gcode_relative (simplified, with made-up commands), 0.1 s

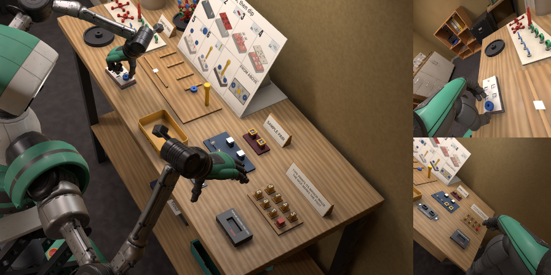R 365 -472 262, 0 0 -100, 100 0 0, 96, tips 15 -12 123, 21 106 124, 4 106 125, -13 107 122, -28 104 102. L 510 196 58, -1 0 -100, 30 -95 -1, 32, tips 15 -23 124, 23 -70 126, 6 -71 126, -9 -40 66, -21 -39 59. Base. Camera -129 -1064 1292, 41 52 -75, 79 -61 1

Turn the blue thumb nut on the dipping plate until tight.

T2 G91 G1 X0.0 Y0.2 Z-1.4 A0.0 B0.0 C0.0 S29.1
T2 M100 (thumb) -0.1 -1.0 1.0
T2 M100 (index) 0.0 2.9 0.0
T2 M100 (middle) 0.0 3.9 0.0
